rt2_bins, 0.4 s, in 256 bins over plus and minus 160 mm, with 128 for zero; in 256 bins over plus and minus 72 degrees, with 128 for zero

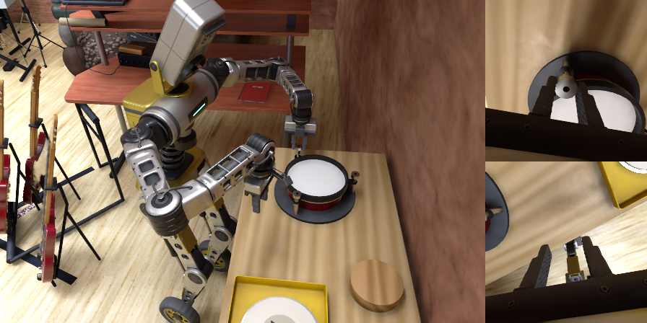R 388 -156 223, 0 0 -100, -1 -100 0, 44. L 375 248 129, 0 0 -100, 97 25 0, 28. Base. Camera 691 -867 1060, -34 67 -66, 91 42 -3

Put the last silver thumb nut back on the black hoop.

0 128 128 128 128 128 128 153 128 128 120 128 128 129 213 128 128 128
